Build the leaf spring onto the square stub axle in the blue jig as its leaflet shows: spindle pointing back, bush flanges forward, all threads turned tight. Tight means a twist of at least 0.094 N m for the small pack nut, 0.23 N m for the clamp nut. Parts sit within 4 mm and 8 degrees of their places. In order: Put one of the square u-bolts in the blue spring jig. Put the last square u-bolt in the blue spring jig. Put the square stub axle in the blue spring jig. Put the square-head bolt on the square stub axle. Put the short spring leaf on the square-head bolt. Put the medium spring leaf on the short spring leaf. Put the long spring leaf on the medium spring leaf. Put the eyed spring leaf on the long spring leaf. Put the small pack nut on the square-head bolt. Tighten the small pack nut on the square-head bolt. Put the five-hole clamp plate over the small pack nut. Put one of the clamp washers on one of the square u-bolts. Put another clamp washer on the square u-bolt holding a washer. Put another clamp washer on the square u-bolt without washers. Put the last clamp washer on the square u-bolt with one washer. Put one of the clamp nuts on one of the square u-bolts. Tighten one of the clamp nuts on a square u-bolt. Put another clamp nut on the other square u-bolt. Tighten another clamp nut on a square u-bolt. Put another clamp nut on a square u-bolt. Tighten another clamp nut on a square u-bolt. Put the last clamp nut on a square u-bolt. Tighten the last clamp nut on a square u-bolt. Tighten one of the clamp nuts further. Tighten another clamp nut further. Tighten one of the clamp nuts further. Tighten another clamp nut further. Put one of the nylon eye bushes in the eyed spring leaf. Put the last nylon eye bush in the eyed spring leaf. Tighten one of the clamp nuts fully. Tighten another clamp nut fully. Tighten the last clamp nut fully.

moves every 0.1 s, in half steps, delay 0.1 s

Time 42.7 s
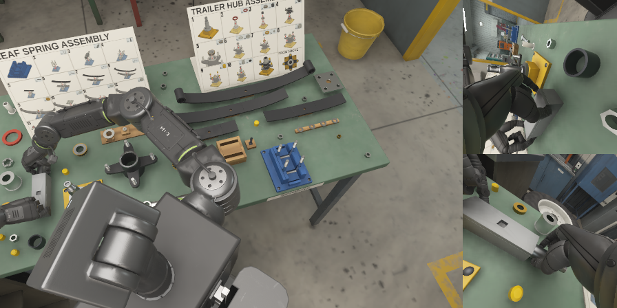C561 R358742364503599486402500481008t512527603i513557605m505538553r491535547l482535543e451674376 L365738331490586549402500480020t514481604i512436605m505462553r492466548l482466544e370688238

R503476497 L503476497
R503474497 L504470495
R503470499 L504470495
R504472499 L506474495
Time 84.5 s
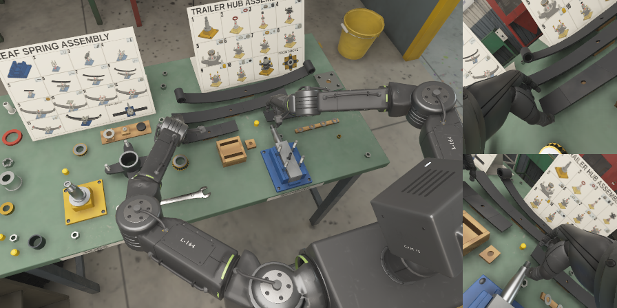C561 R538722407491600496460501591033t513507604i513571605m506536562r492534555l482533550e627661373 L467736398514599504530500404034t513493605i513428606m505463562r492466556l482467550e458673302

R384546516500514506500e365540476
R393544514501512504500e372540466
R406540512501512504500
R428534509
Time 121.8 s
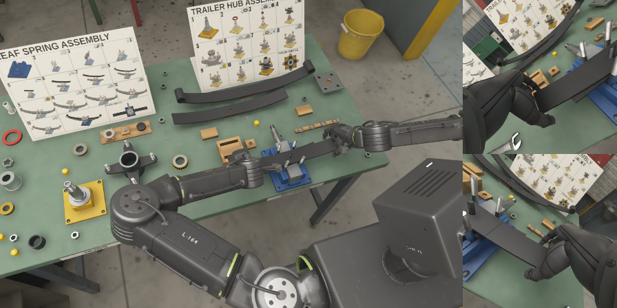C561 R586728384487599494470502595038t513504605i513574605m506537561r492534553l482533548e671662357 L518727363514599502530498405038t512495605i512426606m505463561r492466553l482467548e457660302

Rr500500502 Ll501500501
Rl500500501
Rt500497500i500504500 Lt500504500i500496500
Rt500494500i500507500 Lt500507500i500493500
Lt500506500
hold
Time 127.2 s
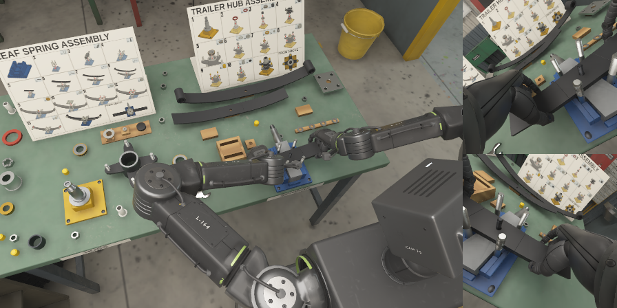C561 R574729380487599495470501595022t513519604i513572606m506536555r492534550l483532545e660664364 L532729367514599504530500405028t512492605i512439605m506463553r492465548l482465543e466662315

R501498496500502500500m500501499r500501498l500501499 L500498500500504500500
R502498492500506500500 L499498502500506500500
R501498490500508500500 L499498504500508500500
R501498490501508498500 L499498504500508500500
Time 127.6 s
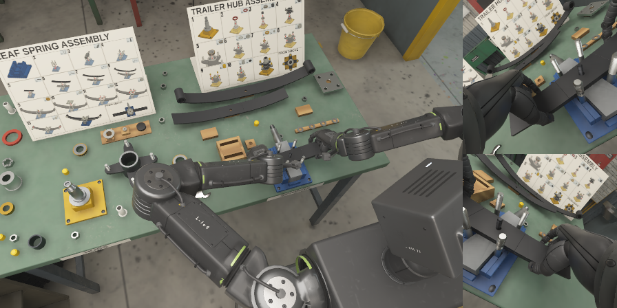C561 R574729380486599495472501596023t513519604i513572605m506537553r492535548l482534543e660664364 L532729367514599504528500404028t512492605i512439605m506463553r492465548l482465543e466662315

R502498492501506498500 L499498502500506500500
R502498494500504500500i500488499r499501499l500501499 L500498500500504500500
L500498500
R501498496502502501500t501508499i500491500 L500498500500502500500t501492499i501508498
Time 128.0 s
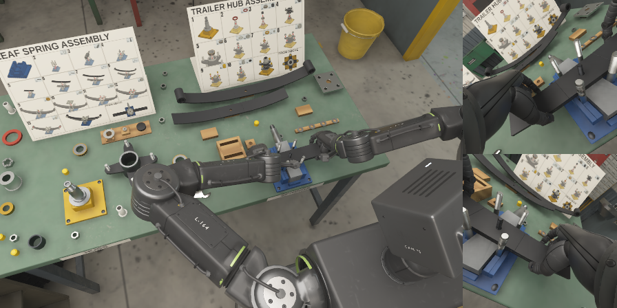C561 R574729379487599496475501597023t513519604i513572605m506537553r492535548l482534543e659665365 L531729368514599503524499403028t512492605i512439605m506463553r492465548l482465543e465661314

Rt500503499i500497500r501500500l500499501 L501498498t500497500i500503500
Rt500499500i501501500r501499501l500499501 Lt500501500i500499500
Ri501501500 Lt500501500i500499500
Rt500498500i500502500 Lt500502500i500498500
Rt500498500i500502500 Lt500502500i500498500
Rt500493500i500506500m500500501r500500501l501500501 Lt500505500i500493500m500500502r500500501l500500501
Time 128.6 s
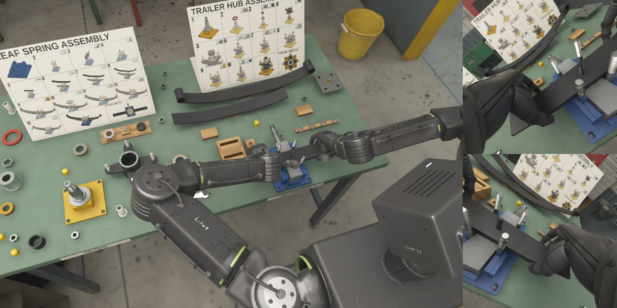C561 R574729379487599497476500597026t513517604i513574605m506537553r492535548l482534543e659665365 L531729368514599503523499403031t512493605i512437605m506463553r492465548l482465543e465661314

Rt500484500i500509500m500499505r500499503l500500502 Lt500510500i500486500m500501505r500500503l500501503
Ri500507500m500498506l500499503 Lt500508500i500487500m500500506r500501503
Ri500501500m500499506r499499505l501498503 Lt500503500m500500505r500503504l500502504
Ri500497500m500500505l501499504 Lt501498500m500500505r500502503l500500503
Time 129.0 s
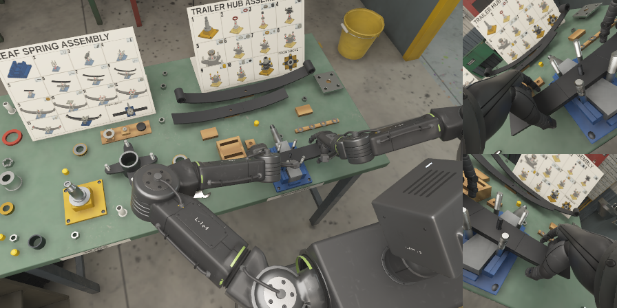C561 R574729379487599497476500597042t513505605i513583605m506536557r492534550l482534545e659665365 L531729368514599503523499403046t512502605i512424605m506463557r492465550l482466545e465661314

Rt500498500i500496500 Lr500501503
Rr500500502 Ll500500501
Rl500500501 Lm500500501r500499503l501501502
Rr500500501l500500501
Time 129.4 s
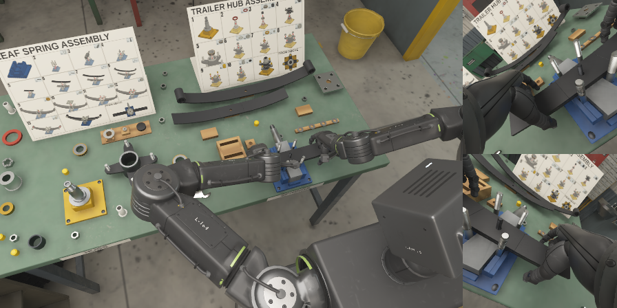C561 R574729379487599497476500597045t513500604i513578606m506536562r492533554l482533549e659665365 L531729368514599503523499403045t513500605i512422605m506463562r492467554l482466548e465661314

hold
R500496500 L498496499
R497478501 L496478501
R495460509t500503500i500498500e499474502 L487458507t500498500i501503500
R484456539500498500500t500502500e489470507 L464446522t500496500i501505500
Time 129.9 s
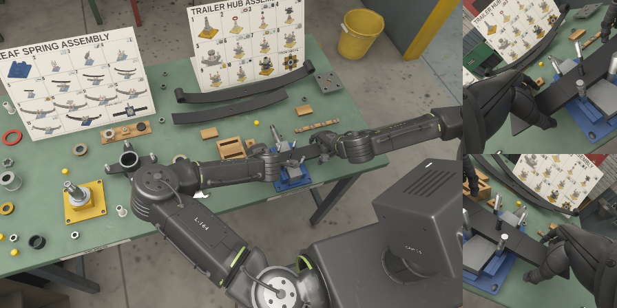C561 R574728379487599497476500597045t513500604i513578606m506536562r492533555l482533550e659665365 L531728368514599503523499403045t513500605i512422605m506463562r492466556l482467550e465661314

R471468571t500507501i500493501m500500499r500501499l500500499 L438446537500498500500i500505500
R460488599500498500500t500503500i500497500m500500501r500500501l500500501 L416460553t500497500i500504500
R457504610500498500500t500504500i500497500m499500500r500501500l501500500 L403476562502498501500t500497500
R455512616500496500500t500499499i500502499m500500501r500500501l500500501e445502522 L395490567502498501500t500497500
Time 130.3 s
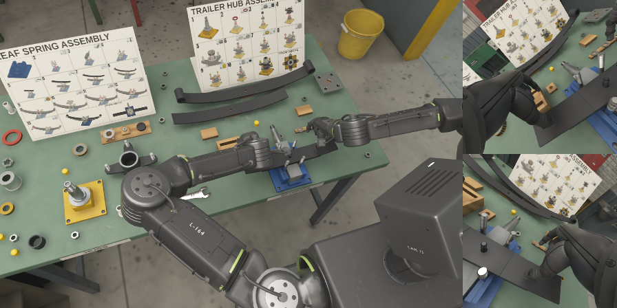C561 R571722387487599496475500597039t513504605i513574606m506536561r492534555l482533549e656660366 L524720373514599503524499403039t513497605i513427605m506463562r492466556l482467550e461655309

R454514618t500501500i500499500e436504522 L393494567502496501500t499500500i500502500
R454514618502496501500t500499500i500501500e430504522 L393496567t500495500i500507500m500500499r500500499l500500499
R454514618e423514518 L394498565501496503500t500501500i500501500m500500501r499500500l500499500
R454514618503496503500e417518516 L395498567t500496500i500504500m499500500r500500499l500500499
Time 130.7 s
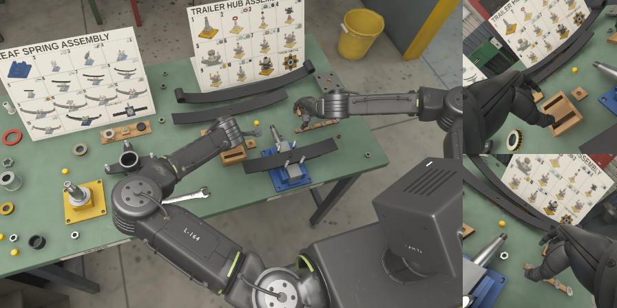C561 R563725408488599495473502596037t513505604i513573605m505536562r492534556l482533550e645661370 L506718385514599503525499403036t513495605i513429605m506463562r492466556l482467550e459655304

R455516616e408526511 L395498567501496503500t500501500i500496500m500500501r499500500l500500501e511504518
R459516609504498501500e403530507 L395498567e515506526
R464514595504498501500 L395498566502496501500t500501500e520510536
R473518571 L398508564
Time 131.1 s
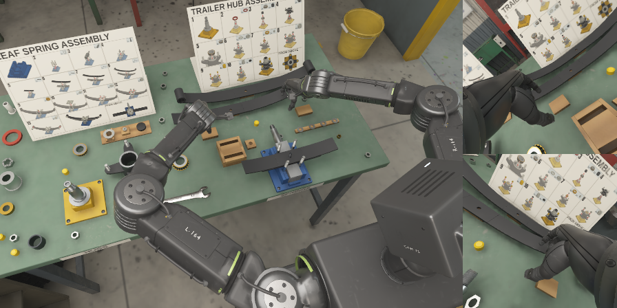C561 R555727429487599494471502596037t513505605i513574606m506536562r492534556l482533550e630664373 L487718398514599503527499404033t513493605i513431605m505463562r491466555l482467550e460655306

R481518548 L400516563502496501500r501500500
R492516527 L416536553
L437552541
R501506503502500501500 L462556526501498503500
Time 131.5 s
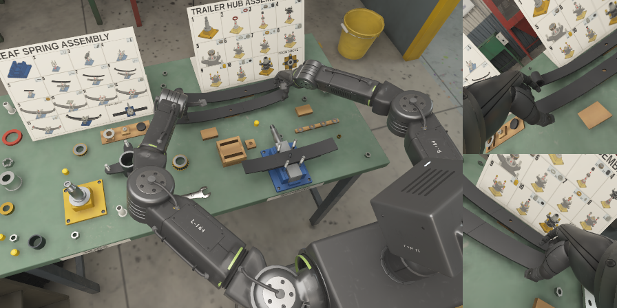C561 R550731441487599495470501595037t513505605i513574606m506536562r492534556l482533550e618669372 L467721411514599503529499404035t513493605i513429605m506463562r492466555l482467550e465661313

L484548512
L497532503501498503500
L503518499
hold
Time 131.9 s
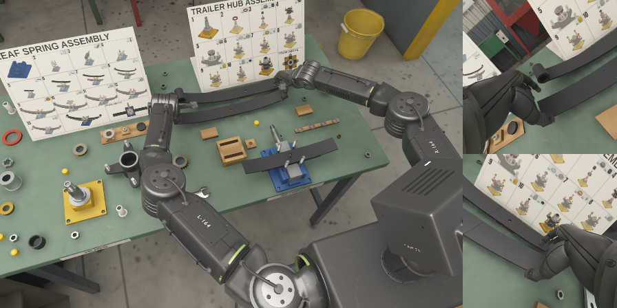C561 R549732442487599495470501595037t513505605i513574606m506536562r492534556l482533550e617670372 L461730415514599504529500404035t513493605i513428605m506463562r492466555l482467550e469668318

L505502497
hold
hold
L503498497
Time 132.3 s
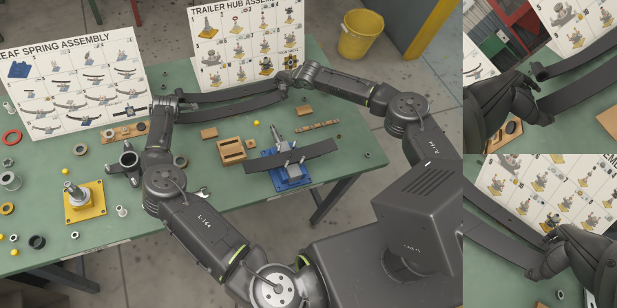C561 R549732442487599495470501595037t513505605i513574606m506536562r492534556l482533550e617670372 L461731415513599504530500405035t513493605i513429605m506463562r492466555l482467550e469668318

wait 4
R504498495 L505496497
hold
hold
hold
R506506495 L502508494
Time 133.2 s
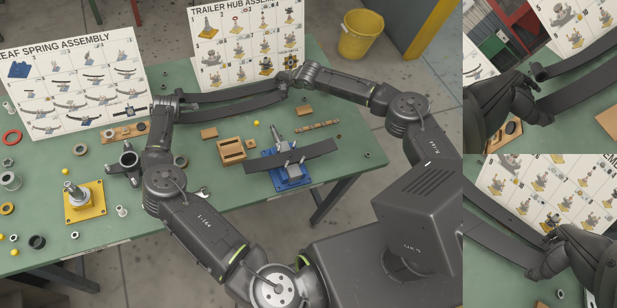C561 R550732442487599495470500595037t513505605i513574606m506536562r492534556l482533550e617670372 L462731415513599504530500405035t513493605i513428605m506463562r492466555l482467550e469668318

R508516494 L502520494
R508524494 L502526494
R505524497 L504528495
R503520499 L503522497
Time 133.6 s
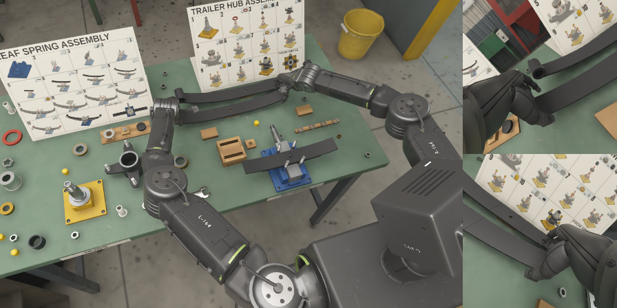C561 R550735442487599495470501595037t513505605i513574606m506536562r492534556l482533550e618671372 L461734414513599504530500405035t513493605i513428605m506463562r492466555l482467550e469670318

R501516496 L501516496
R501510496502500501500 L501508496
hold
hold
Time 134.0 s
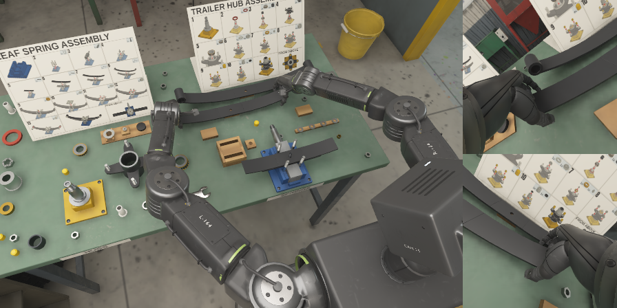C561 R550738442487599496470500595037t513505605i513574606m506536562r492534556l482533550e617673371 L461737414513599504530500405035t513493605i513428605m506463562r492466555l482467550e470672318

Rt500502500i500498500 L503498497t500498500i500503500
Rt500504500i500496500 Lt500496500i500505500
hold
Rt500504500i500496500 Lt500496500i500505500
Rt500504500i500496500 Lt500496500i500505500
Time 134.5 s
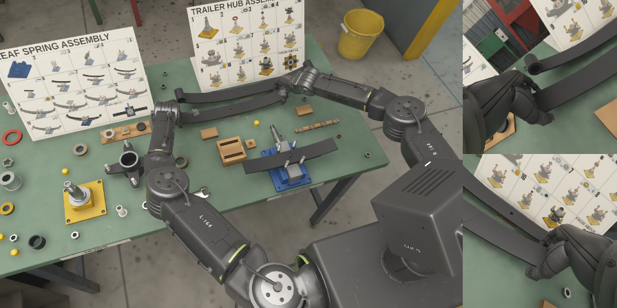C561 R550738442486599496470500595033t513508605i513571606m506536562r492534556l482533550e617673371 L461737414513599504530500405030t513491605i513432605m506463562r492466555l482467550e470672318

Ri500496500 Li499500500
Rt500504500i500495500 Lt500501500i500501500
Rt500504500i499500500 Lt500495499i501507499m500500499l500500499
Rt500504500i500501500 Lt501488498i502514498m500500497r500500497l500500498
Rt500502500i500496500 Lt501483497i502518497l501500498
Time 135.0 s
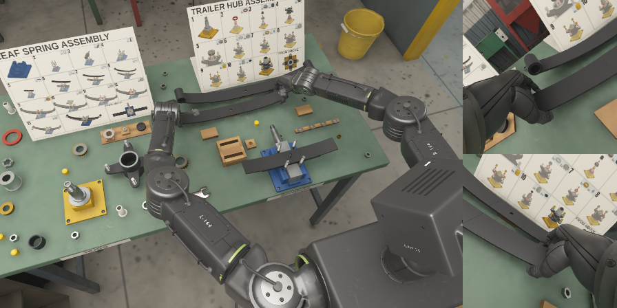C561 R550738442487599496470500595027t513512605i513567606m506536562r492534556l482533550e617673371 L461737414513599504530500405027t513488605i512434605m506463562r492466555l482467550e470672318

Rt500507499i501488498m500500498r500500498l500500498 Li502515497m500500497l501500498
Rt501514497i502483497m500500497l501500498 Lt501482497i502517497m500500497r500500498l501500498
Rt501516497i502483497r500500497 Lr499500498l500500498
Rt501518497i501483497m500500497l501501498 Lm500500497r499500498l500500498
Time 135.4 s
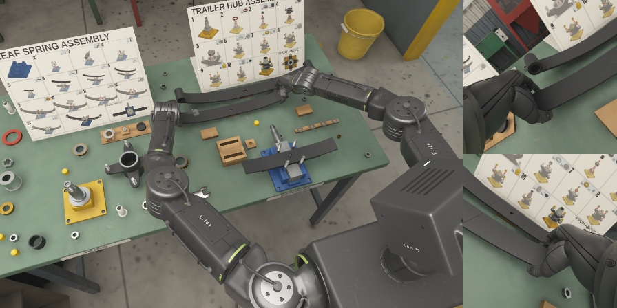C561 R550738442487599496470500595024t513513604i513565605m506536561r492534554l482533549e617674371 L461738414513599504530500405023t513486604i513437605m506463559r492466552l483467548e470672318

Ri501484497m500500497r500500498 Li501517496r500500498l500500498
Rr500500498l500500498
Rm500500497r500500498l500500498 Lm500500498r500499498l500500498
R504492495 L503492497
R504488495m500500497r500500498l500500498 L503488497
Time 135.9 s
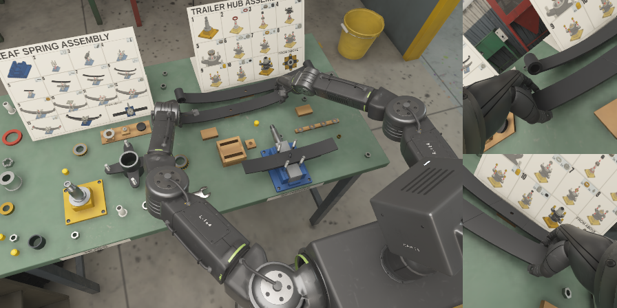C561 R550738442487599496470500595023t512514604i512564605m506536557r492534551l482533546e617674371 L461738414513599504530500405023t512486604i512438605m506463555r492466550l482467545e470672318

R503484497 L503484497t502483497m500499498r500499498l500499499
R503482497 L504480495
R503478497m500501499r500501498l500501498 L504478495
R504474495 L504474495
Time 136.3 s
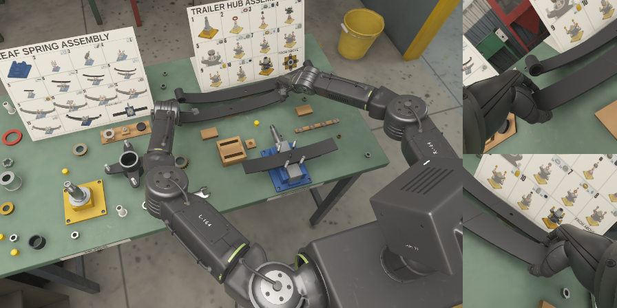C561 R550737442487599496470500595023t512514605i512564605m506536554r492534549l482533545e618673372 L461736414513599504530500405024t512486604i512438605m506462553r492465548l482466544e470671318

R504470495 L504470495e501484504
R504472495 L504470495
R503478497 L503476497
R501484496t502517496m500501499r500501499l500501500 L503484497
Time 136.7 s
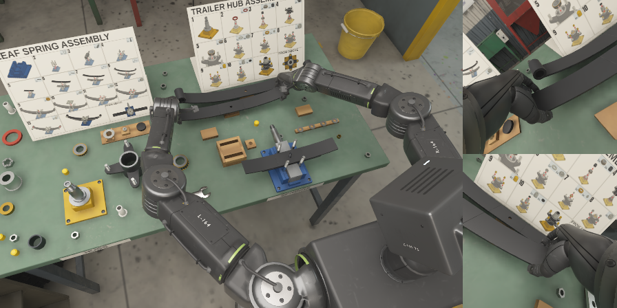C561 R550733442487599496470500595024t512514605i512564605m506537553r492535548l482534543e619671372 L461733414513599504530500405024t513486604i512438605m506462553r492465547l482466543e469668317

L503488497
R502492494
hold
hold
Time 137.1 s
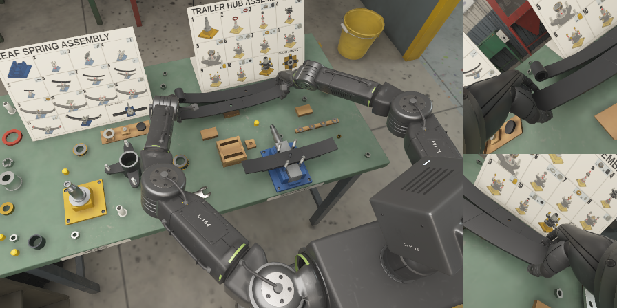C561 R550732442487599496470500595024t512514604i512564605m506538552r492535547l482535543e619670372 L461731414513599504530500405024t513486604i512438605m506462553r492465547l482466543e469668317

hold
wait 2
R504472495 L504472493
R507448490 L507448490
R520422477e536450505 L520422477
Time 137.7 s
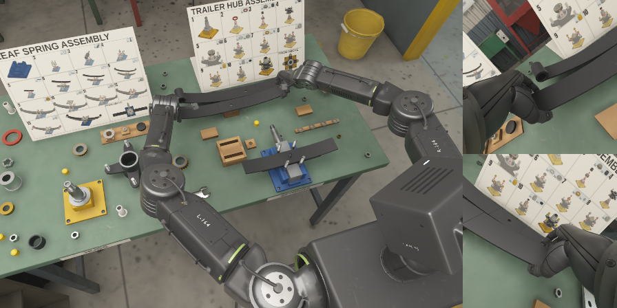C561 R550730442487599496470500595024t512514604i512564605m506538552r492535547l482535543e620669372 L461729414513599504530500405024t513486604i512438605m506462553r492465547l482466543e468667317

R534412460498502499500 L534412460
R553420439 L551420438
R566438422 L565438422498502499500
R574460410 L574460412e466460441
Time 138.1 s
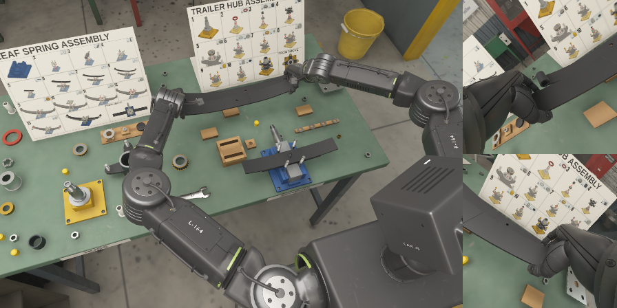C561 R556717435487599496471500596024t512515604i512564605m506538552r492535547l482535543e630660373 L467716407513599505530501405024t513486604i512438605m506462553r492465547l482466543e462658310

R580474406e603476478 L579474408e471470440
R580482406496500499500e599482472 L580482406497500497500e475480446
R581484404e594486467 L580486406e478486449
R579486403e592492462 L579486403e484488457
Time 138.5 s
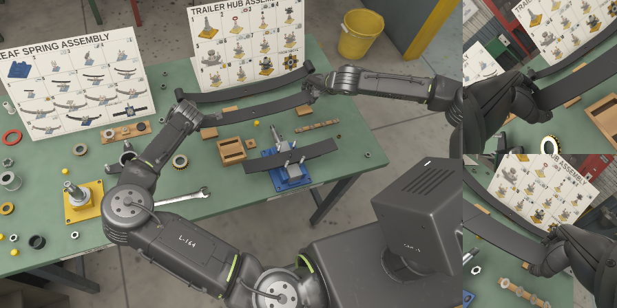C561 R568712421487599496471500596024t512515604i512564605m506538552r492535547l482535543e649655369 L479712393513599504529500404024t513486604i512438605m506462553r492465547l482466543e456652299

R581486404496498499500e590494455 L581486404
R581486404e587500450 L581486404t501483497r500499499l500499499
R580486406496500499500e584500445 L580488406496502499500
R574490410496500499500 L574490410
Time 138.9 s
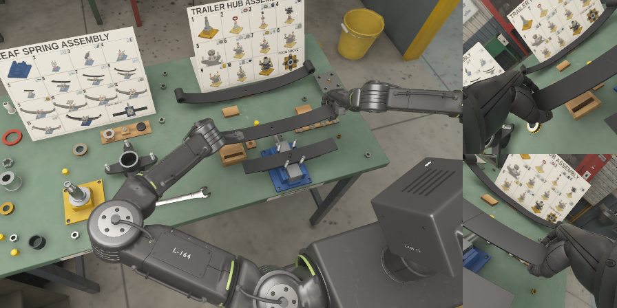C561 R582710404487599495471501596024t512515604i512564605m506538552r492535547l482535543e666654360 L493710377514599504530500405024t513486604i512438605m506462553r492465547l482466543e453650290

R568492419 L568494419
R552496435 L552498435
R538500453497500497500 L538502453
R522502471 L522504471
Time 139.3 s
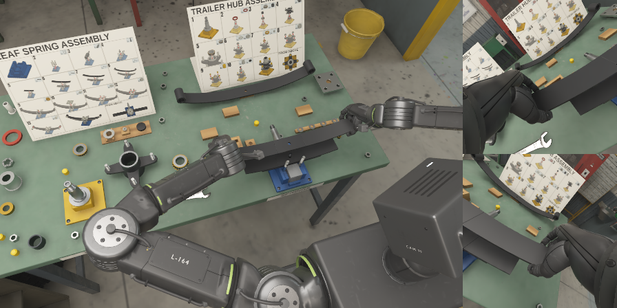C561 R594709389487599495471501596024t512515604i512564605m506538552r492535547l482535543e679656350 L505709362514599503529498404024t513486604i512438605m506462553r492464546l482465542e451650287

R511502485 L511504485
R505500491
hold
R501498496
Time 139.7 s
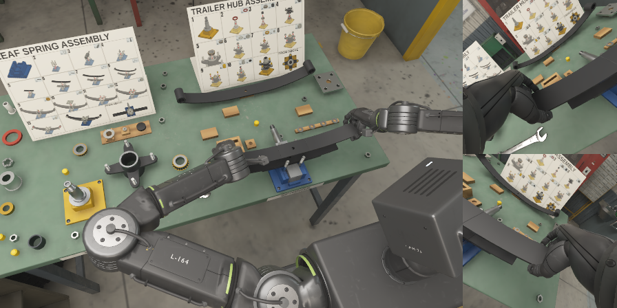C561 R596710386488599493471503596023t512515604i512564605m506538552r492535547l482535543e682656348 L507710359514599502529498404024t513486604i512438605m506462553r492464546l482465542e451651287

hold
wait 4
L501498498
R499496497 L499498497
hold
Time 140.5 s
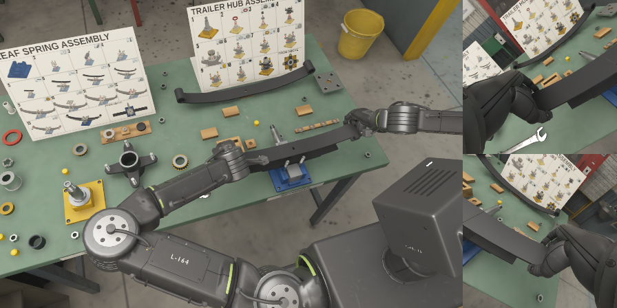C561 R596710386488599493471503596023t512515604i512564605m506538552r492535547l482535543e682657348 L507710359514599502529498404024t513486604i512438605m506462553r492464546l482465542e451651287

Lt500483497
hold
hold
R500500500501500503500 L501498498
R501504503 L503502499
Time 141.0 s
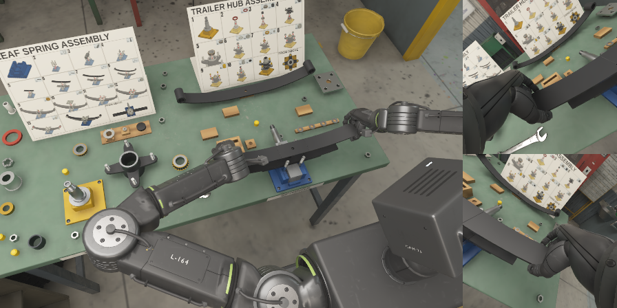C561 R596711386488599493471503596023t512515604i512564605m506538552r492535547l482535543e682656348 L507711359514599502529498404023t512486604i512438605m506462553r492464546l482465542e451651287

R502508501 L503506499
R501510498 L501508496
R501512498 L501510496
R499512497 L501512496
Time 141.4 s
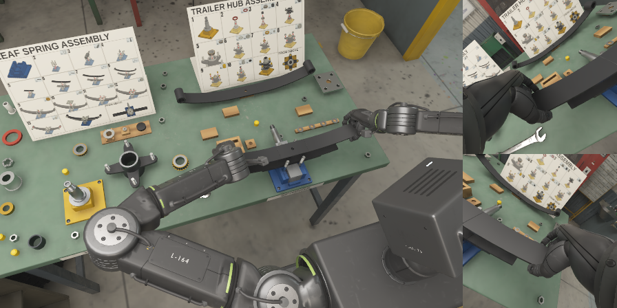C561 R596712387487599494471502596023t512515604i512564605m506538552r492535547l482535543e682657348 L507712359514599502529498404023t512486604i512438605m506462553r492464546l482465542e451652287

R501512496 L501512498
R501512496 L501512498
R501510496 L501512498
R501508498 L501510496
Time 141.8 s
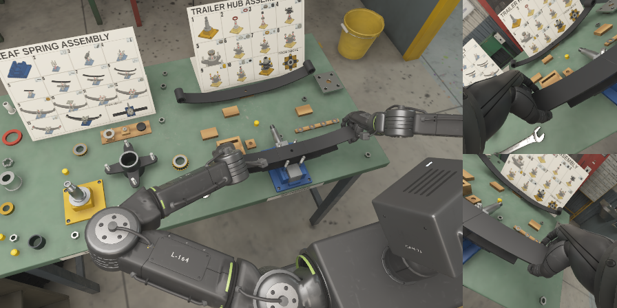C561 R596715387487599494471502596023t512515604i512564605m506538552r492535547l482535543e682658348 L507715360514599502529498404023t512486604i512438605m506462553r492464546l482465542e451653288

R501506498 L501508498
R501506498 L501506498
R501506498 L501504496
L501502496
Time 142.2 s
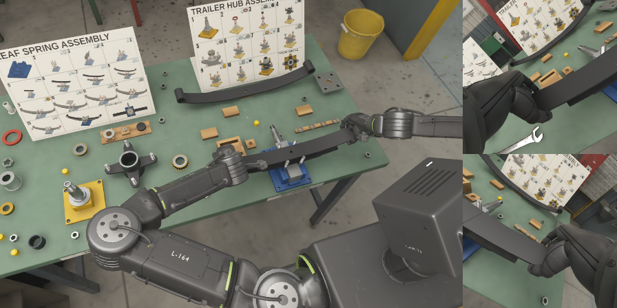C561 R596717387487599494471502596023t512515604i512564605m506538552r492535547l482535543e681659348 L507717360514599502529498404023t512486604i512438605m506462553r492464546l482465542e451654288

hold
hold
hold
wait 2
R499508496 L501508498
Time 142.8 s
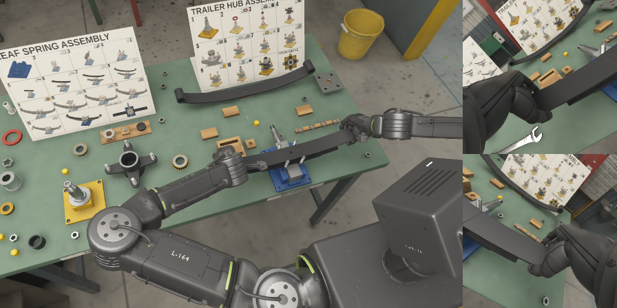C561 R596718387487599494471502596023t512515604i512564605m506538552r492535547l482535543e681659348 L507718359514599502529498404023t512486604i512438605m506462553r492464546l482465542e451655288

R499518496 L501518498
R501526496500498500500 L499526496
R501526498t501513498i502488498 L501526496t500487498i502512498
R501518498t500504500i500496500 L501518496t500496500i501504500
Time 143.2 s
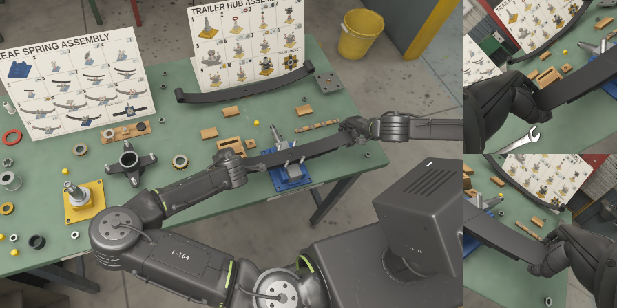C561 R596722387487599494470502595023t512515604i512564605m506538552r492535547l482535543e681661349 L507722359514599502529497404023t512486604i512438605m506462553r492464546l482465542e452656289

Rt500499500i500501500 Lt500501500i500499500
Rt500499500 Lt500501500i500499500
Rt500498500i500502500 Lt500502500i500498500
Rt500498500i500502500 Lt500503500i500498500
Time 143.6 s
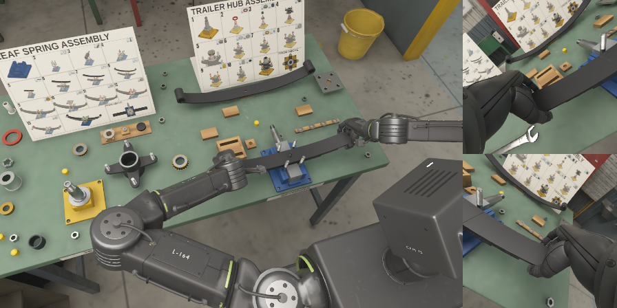C561 R596723387487599494470502595026t512513604i512566605m506538552r492535547l482535543e681661349 L507723359514599502529498404026t512488605i512436605m506462553r492464546l482465542e452657289

Rt500494500i500505500m500499502r500500501l500499501 Lt500506500i500494500m500500501r500501501l500500501
Rt500493500i500507500m500499505r500498503l500500502 Lt500507500i500491500m500501505r500503503l500501503
Rm500498506r500499505l500499503 Lt501505500i501493500m500502506r500501504l501502505
Ri501503500m500499506l501498504 Li501496500m500501506r500501503l500501503
Rm500500505r500500502l501498504 Lm500500505r500500505
